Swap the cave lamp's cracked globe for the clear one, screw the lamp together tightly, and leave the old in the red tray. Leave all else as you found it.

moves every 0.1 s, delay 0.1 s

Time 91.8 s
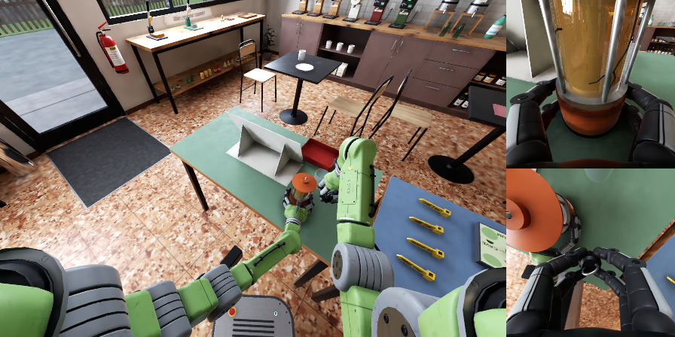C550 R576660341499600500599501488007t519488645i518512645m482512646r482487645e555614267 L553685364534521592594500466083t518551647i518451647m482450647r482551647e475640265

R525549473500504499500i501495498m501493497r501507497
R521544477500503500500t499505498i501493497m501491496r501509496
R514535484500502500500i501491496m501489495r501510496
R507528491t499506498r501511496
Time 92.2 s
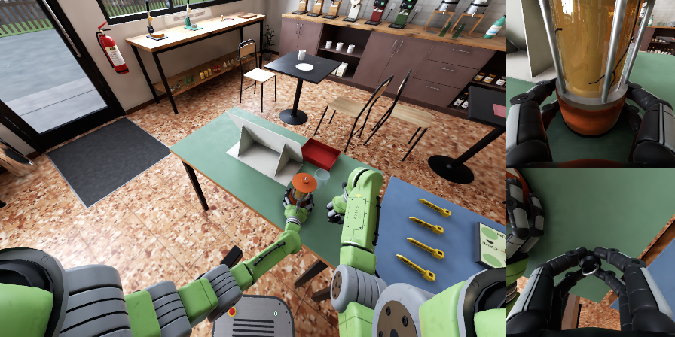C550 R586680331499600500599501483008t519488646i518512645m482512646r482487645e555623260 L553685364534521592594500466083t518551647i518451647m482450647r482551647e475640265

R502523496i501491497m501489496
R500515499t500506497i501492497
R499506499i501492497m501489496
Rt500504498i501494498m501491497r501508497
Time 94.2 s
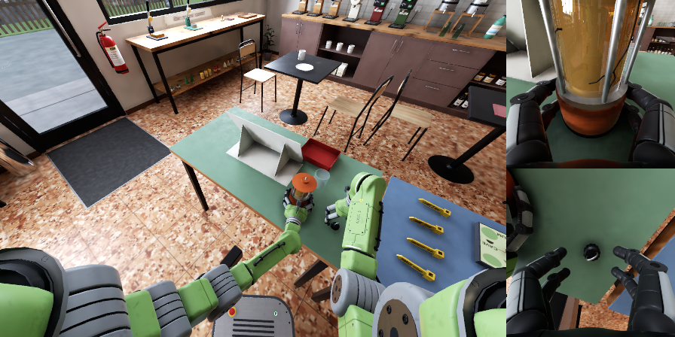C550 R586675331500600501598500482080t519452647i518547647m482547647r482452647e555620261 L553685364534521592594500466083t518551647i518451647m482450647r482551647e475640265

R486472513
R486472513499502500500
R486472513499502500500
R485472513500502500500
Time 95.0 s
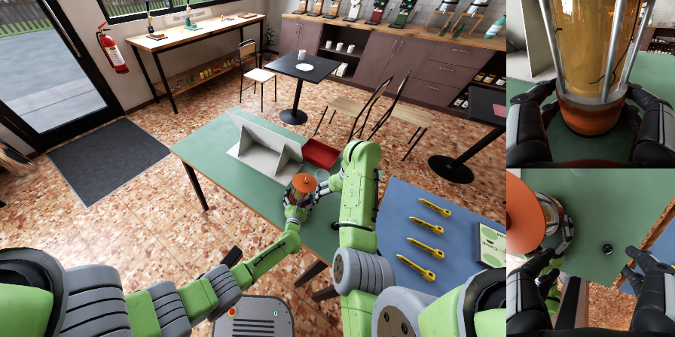C550 R575653342501600500597499476104t519440647i518560647m482560647r482440647e555610270 L553685364534521592594500466083t518551647i518451647m482450647r482551647e475640265

R481478516500503501500
R480479517500503501500
R480483519500503500500
R479487520501503500500
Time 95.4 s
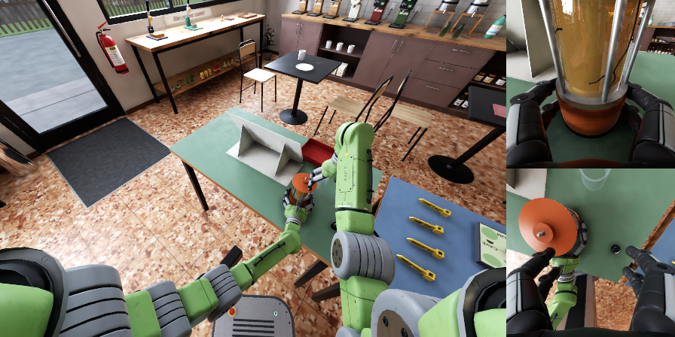C550 R567643350500600499596500472104t519440647i518560647m482560647r482440647e554603277 L553685364534521592594500466083t518551647i518451647m482450647r482551647e475640265

R478495521501503500500
R478505520501503500500e493499518
R480513518501503500500e494503514 Le500499501
R483518515501502500500
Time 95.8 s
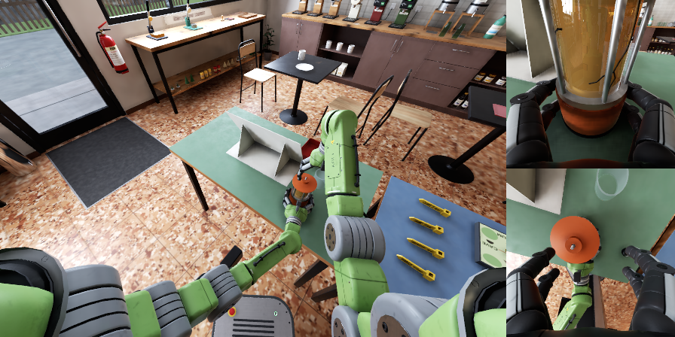C550 R557642360500600499595499467104t519440647i518560647m482560647r482440647e550601287 L553685364534521592594500466083t518551647i518451647m482450647r482551647e475640265

R488520510501502500500
R494520505
R497519501
R499520499
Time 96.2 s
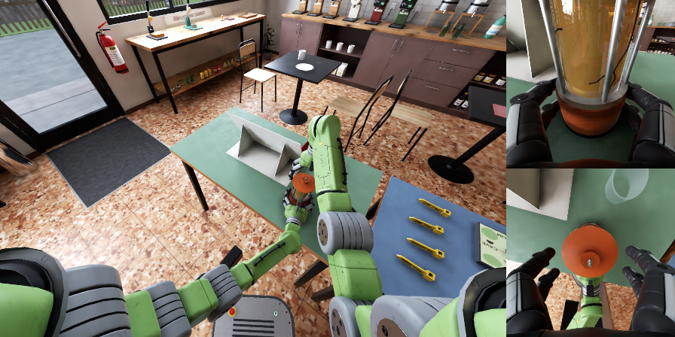C550 R553651364500600500594499465104t519440647i518560647m482560647r482440647e549606289 L553685364534521592594500466083t518551647i518451647m482450647r482551647e475640265

R499516499
hold
hold
Lt501478498i499540493m499541494r499457494
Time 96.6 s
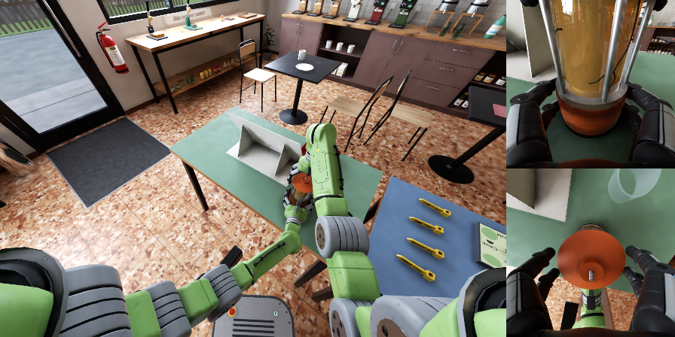C550 R553656364500600500594500465104t519440647i518560647m482560647r482440647e549609289 L553685364534521592594500466083t518551647i518451647m482450647r482551647e475640265

R500500499 Li499540493m499541494r499457494
Rt500506500i500495500m500496500r500504500 Li499540493m499541494r499457494
Lt500477498i499540492m499541493r499456493
R499499498m500496500r500504500 Li499541492m499542493r499455493
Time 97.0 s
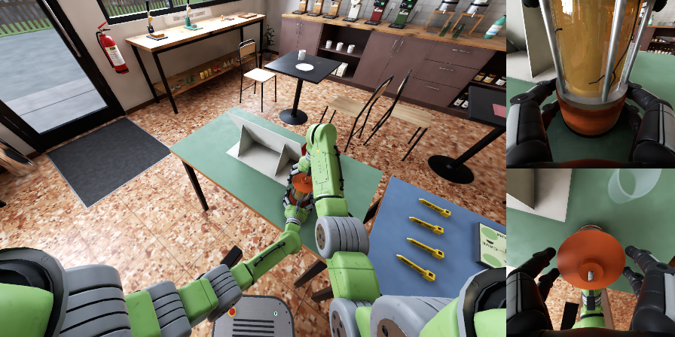C550 R553657364500600500594500465100t519442647i518558647m482559647r482442647e549609289 L553685364533521592594500466083t519551647i518451647m482451647r482551647e475640265

Ri500495500m500496500r500504500 Li499541492m499542492r499455493
Ri500495500m500496500r500504500
Rt500496500i500501500m500496500r500504500
Rt499500500i500496500r500504500
Rt500505501i500489501m500490501r500511501
Rt500511501i500482501m500483501r500517501
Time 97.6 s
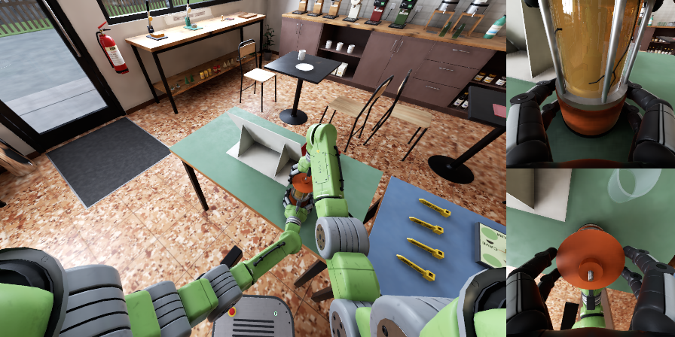C550 R553657364500600500594500465094t518445647i518554647m482555647r482445647e549609288 L553685364534521592594500466083t518551647i518451647m482451647r482551647e475640265

hold
Rt500509500i500484500r500517500
hold
R499500500
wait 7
R500497499
R499492499
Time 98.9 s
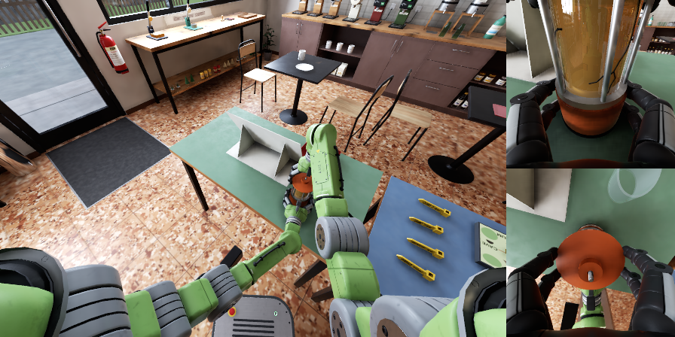C550 R553657364500600500594500465091t519446647i518553647m482553647r482446647e549609289 L553685364534521592594500466083t518551647i518451647m482451647r482551647e475640265

R499481499
R499468499
R499459499
R499456499
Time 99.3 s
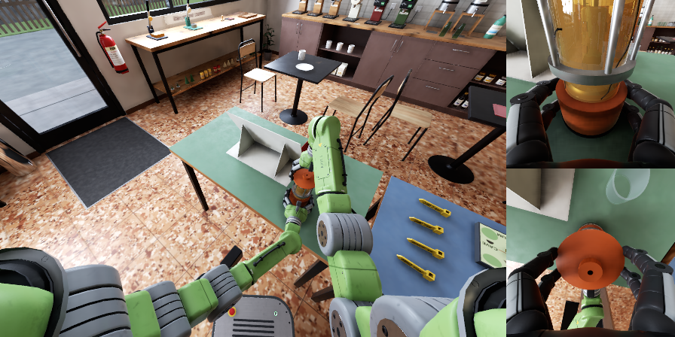C550 R553647364500600500594500465091t519446647i518553647m482553647r482446647e549605289 L553685364534521592594500466083t518551647i518451647m482451647r482551647e475640265

R499455500
R500455500
R503458498
R510464497
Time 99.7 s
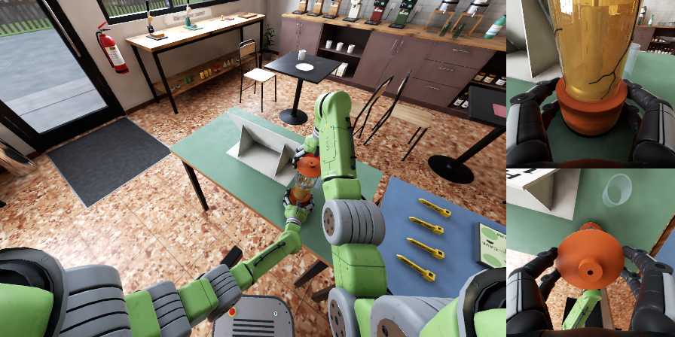C550 R553626364500600501594500465091t519446647i518553647m482553647r482446647e549589291 L553685364534521592594500466083t518551647i518451647m482451647r482551647e475640265

R523476495e510483502
R539492492e516496499
R545509490
R542525491
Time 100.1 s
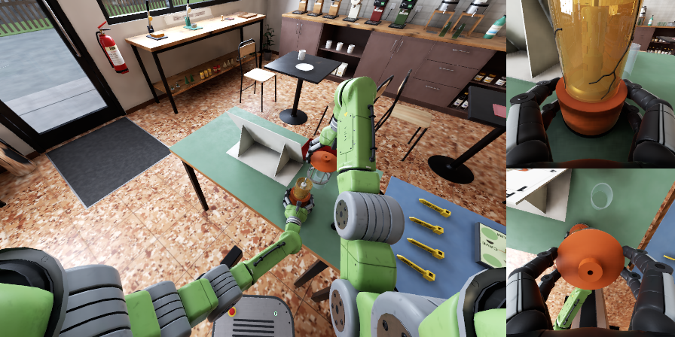C550 R568623361500600500594500465091t519446647i518553647m482553647r482446647e555586289 L553685364534521592594500466083t518551647i518451647m482451647r482551647e475640265

R536537492
R532544493e512527495 Le501499501
R530546493e511520494
R530546493
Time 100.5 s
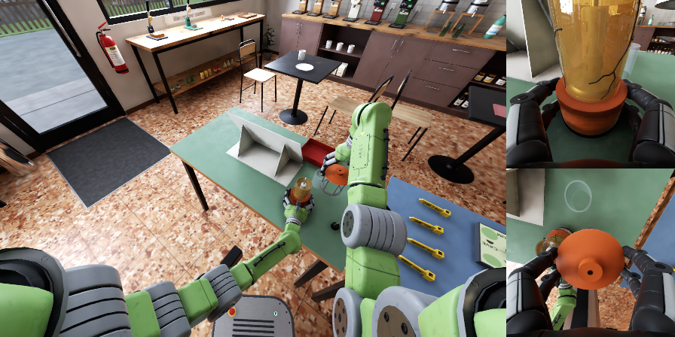C550 R582639359500600500594500465091t519446647i518553647m482553647r482446647e560595288 L553685364534521592594500466083t518551647i518451647m482451647r482551647e475640265

R530545493
R530546494
R525541495
R514531496
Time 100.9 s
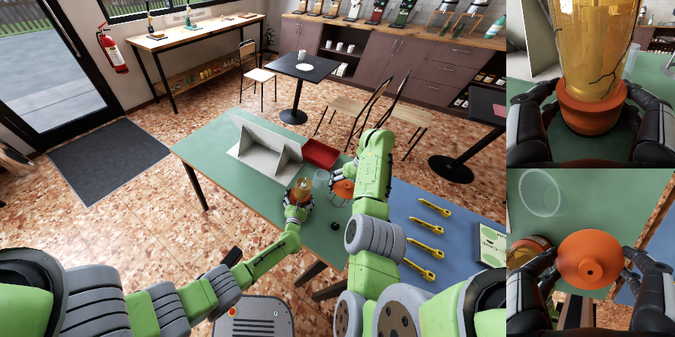C550 R595659356500600499594500465091t519446647i518553647m482553647r482446647e565604286 L552685364534521592594500466083t518551647i518451647m482451647r482551647e475639265

R505524498
R501519499
R499513499
R499506499
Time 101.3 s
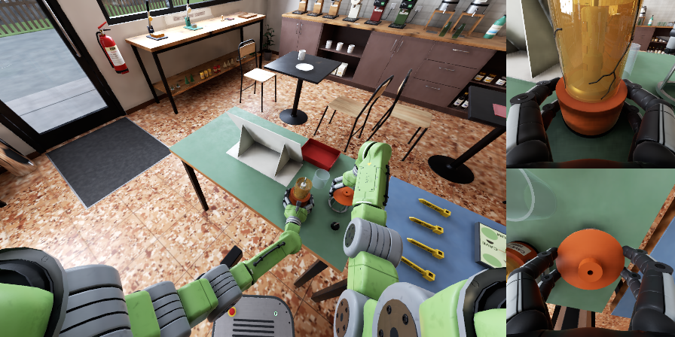C550 R598670356500600500594500465091t519446647i518553647m482553647r482446647e566610286 L552685364534521592594500466083t518551647i518451647m482451647r482551647e475639265

hold
R499499499t499508500i501484500m501485500r501517500
hold
R499500499t500504501i501492501m501493501r501509501
Rt501500500i500500501m500500501r500500501
Rt500499500i500501500m500501500r500499500
Rt500499500i500501500m500501500r500499500
Rt500498500i500502500m500502500r500498500
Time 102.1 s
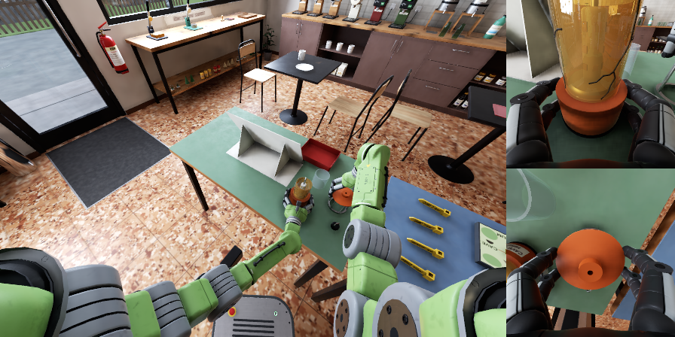C550 R598671356500600500594500465094t519445647i518555647m482555647r482444647e566611285 L553685364534521592594500466083t518551647i518451647m482451647r482551647e475639265

R499498499t500497500i500503500m500503500r500497500
R499494499t500495500i500506500m500505500r500495500
R499489499i500504500r500497500
R496479500501500500500
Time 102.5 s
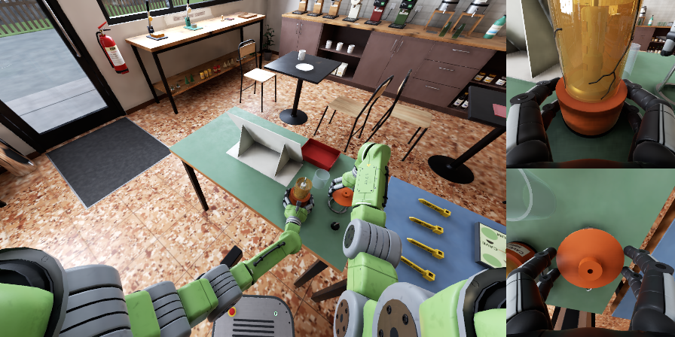C550 R598669356500600500594500465102t519441647i518559647m482558647r482440647e566611285 L553685364534521592594500466083t518551647i518451647m482451647r482551647e475639265

R490467501504500499500
R480462502509500496500m500501499
R468464502514500494500
R461466502517500493500
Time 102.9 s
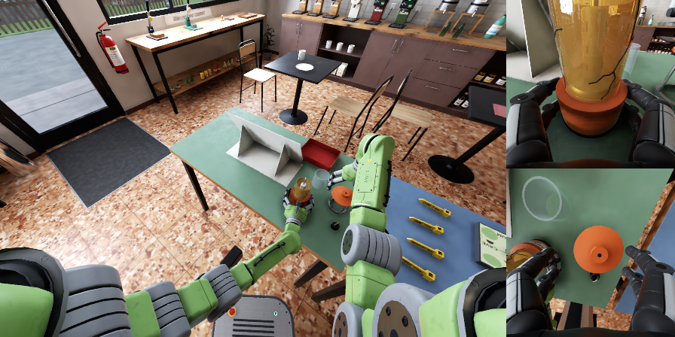C550 R590654357506599514594499465105t519439647i518560647m482560647r482440647e560610278 L552685364534521592594500466083t518551647i518451647m482451647r482551647e475639265

R459467503518500493500
R459469504519500493500
R457471505520501493500
R456485505520501493500
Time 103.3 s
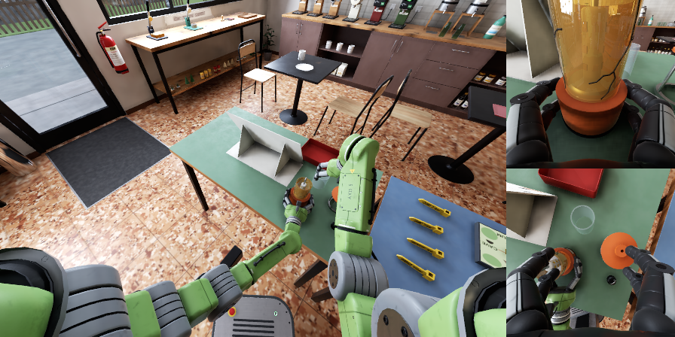C550 R573640360517590541593499464105t519439647i518560647m482561646r482440647e551616265 L553685364534521592594500466083t518551647i518451647m482451647r482551647e475639265

R456505505521500493500
R459524504520500493500
R463535504518500494500
R472531502513499496500
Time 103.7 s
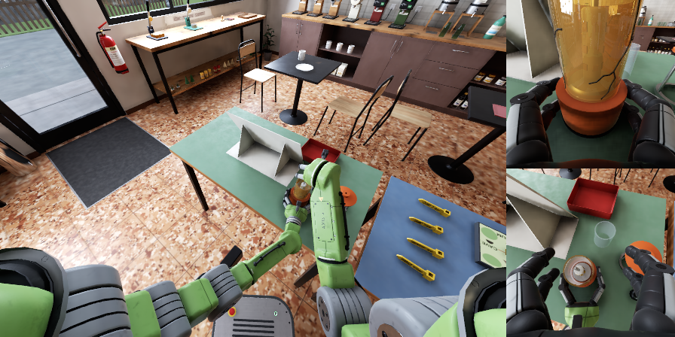C550 R558645363525575562593499463105t519439647i518560647m482561646r482440647e547625254 L553685364534521592594500466083t518551647i518451647m482451647r482551647e475639265

R486516500507499498500
hold
hold
hold
